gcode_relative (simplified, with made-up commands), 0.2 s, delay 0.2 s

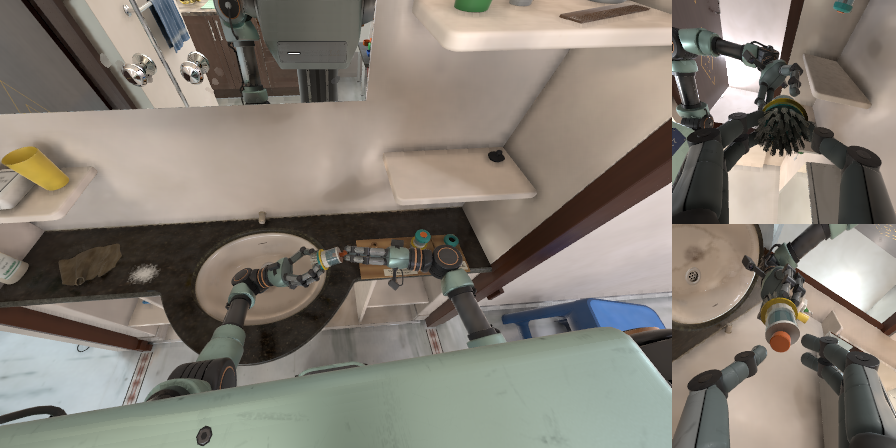R 418 -94 1043, 30 95 -9, -50 24 83, 37, tips 0 -28 145, 12 27 146, -12 27 147. L 422 1 1010, 0 -92 38, 98 -8 -18, 39, tips 0 28 145, 12 -28 146, -12 -28 146. Base. Camera 125 -10 1604, 57 -8 -82, -14 -99 0

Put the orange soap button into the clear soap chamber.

T1 G91 G1 X-7.2 Y4.3 Z12.1
T2 G91 G1 X0.0 Y-0.4 Z0.0 A0.0 B0.0 C0.0 S23.6
